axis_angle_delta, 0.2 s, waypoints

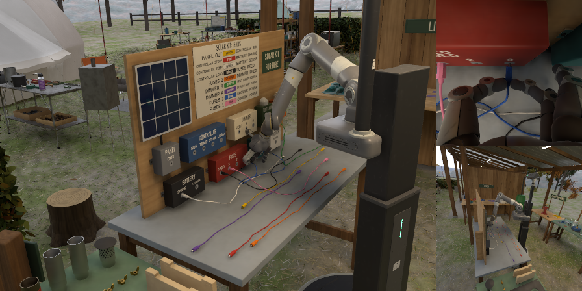R 634 115 51, 48 13 -87, 26 -97 0, 5, tips 0 -16 159, 30 95 176, 0 12 161, -30 96 176. Base. Camera -923 1364 851, 78 -53 -33, -57 -82 -4

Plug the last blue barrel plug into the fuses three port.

position: 0.5 -0.2 0.4; rotation: -0.32 -0.89 -0.32 0.2; gripper: 0.0; thumb: 0.0 1.9 -1.3; index: 0.0 -0.1 0.0; middle: 0.0 -3.0 -2.3; ring: 0.0 -0.1 0.0
base: 0.0 0.0 0.0
